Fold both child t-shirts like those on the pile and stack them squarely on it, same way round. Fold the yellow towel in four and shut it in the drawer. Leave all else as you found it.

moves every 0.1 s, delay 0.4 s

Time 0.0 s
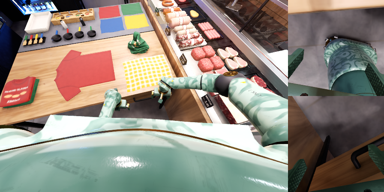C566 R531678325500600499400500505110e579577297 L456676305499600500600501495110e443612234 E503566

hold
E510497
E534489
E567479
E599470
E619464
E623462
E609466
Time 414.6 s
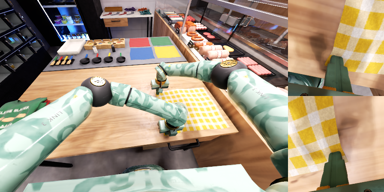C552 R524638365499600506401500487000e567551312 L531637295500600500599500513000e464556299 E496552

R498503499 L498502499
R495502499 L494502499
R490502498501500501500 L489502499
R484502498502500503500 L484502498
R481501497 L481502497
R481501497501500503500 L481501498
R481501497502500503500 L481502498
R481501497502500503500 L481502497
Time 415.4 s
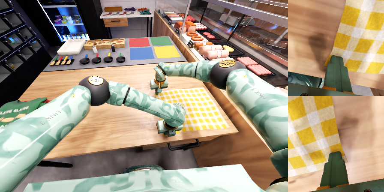C552 R522638364498600506401499487000e566551312 L529637294500600500599500513000e461555299 E496552

R482501498501500503500 L481502497
R482501498501500503500 L481502498
R481501497502500503500 L480502498
R481500497502500503500 L480502497
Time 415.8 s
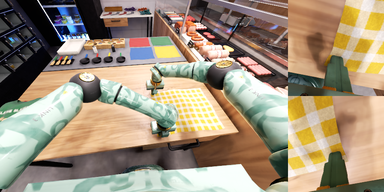C552 R514638363494599509401495487000e563551312 L521637293501600500599499513000e454554301 E496552

R481500497502500503500 L481502497
R481500498502500503500 L481502497
R482500498501501503500 L481502497499499501500
R482500497501501503500 L481502498
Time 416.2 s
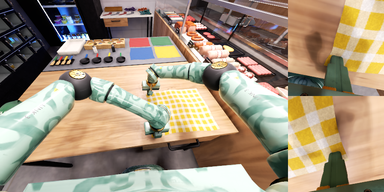C552 R506638362490599511401492487000e560552312 L513637293501600500599499513000e447553303 E496552

R482500497502500503500 L481502498
R500500500500500500500 L500500500500500500500
hold
hold
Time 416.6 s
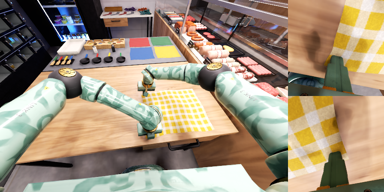C552 R498638361486598513402488487000e556553312 L505637291500600500599500513000e440552303 E496552

hold
hold
hold
hold
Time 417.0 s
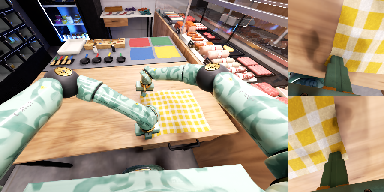C552 R496638361485598514402487488000e556553312 L503637291500600500599500514000e439551303 E496552

R497500499 L497500499
R494501499 L494501499
R489501498501500501500 L490501498
R486500498501500502500 L486501497
